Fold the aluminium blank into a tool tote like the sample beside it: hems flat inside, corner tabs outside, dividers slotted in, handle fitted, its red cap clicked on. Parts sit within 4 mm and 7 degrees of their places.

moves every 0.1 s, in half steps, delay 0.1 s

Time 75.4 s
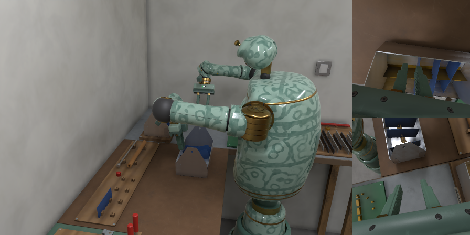C521 R539647663491588453402500520038e615606695 L510669591520598493533500594016e493598526

L440500437500540500500
L440502437500540500500
L438502438500540500500
L438502438500538500500
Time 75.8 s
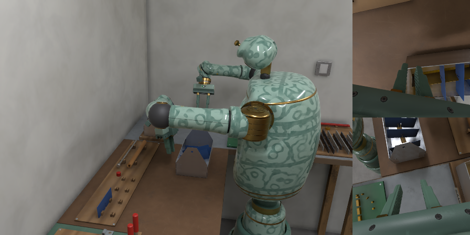C521 R539647663491588453402500520038e615606695 L497669578518598488559499581016e491599515

L437504436498538501500
L439504435498540501506
L440502437500540500500
L438502438500540500500
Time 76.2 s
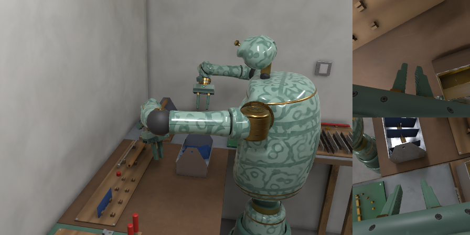C521 R539647663491588453402500520038e615606695 L484670565514598483579499561022e490601506

L438504438500540500500
L438504438500540500500
L438502438501538502500
L440502437498538501500
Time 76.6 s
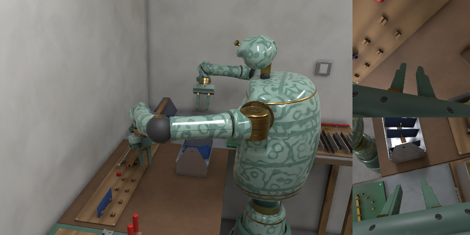C521 R539647663491588453402500520038e615606695 L471670552509598481593498536022e490604497

L441502439498540501500
L439504439500540500500
L439504439500540500500
L438502438501540502500
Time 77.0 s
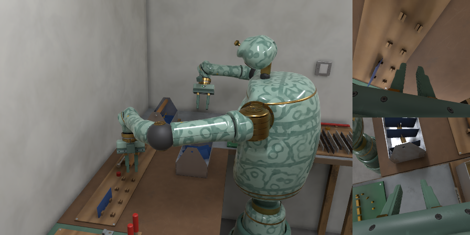C521 R539647663491588453402500520038e615606695 L458671540504598479600498509022e492607490

L438502438501540502500
L439504439500538500500
L444510446500526500500
L454514455501512502500
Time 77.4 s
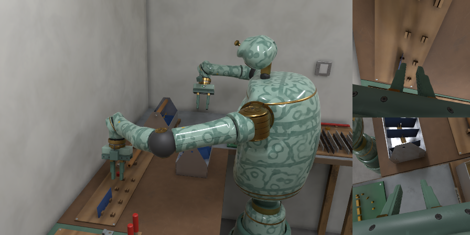C521 R539647663491588453402500520038e615606695 L446672527498598479598498482022e493610484

L471520469
L487524486498502501500
L497520497
hold
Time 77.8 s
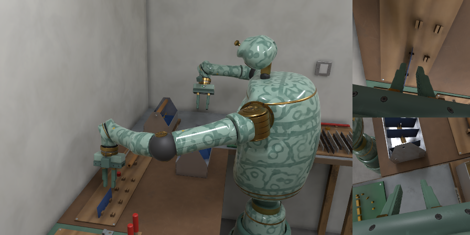C521 R539647663491588453402500520038e615606695 L440677522498598479598498479022e494614484

hold
hold
hold
L498510501501498497500
L496522502
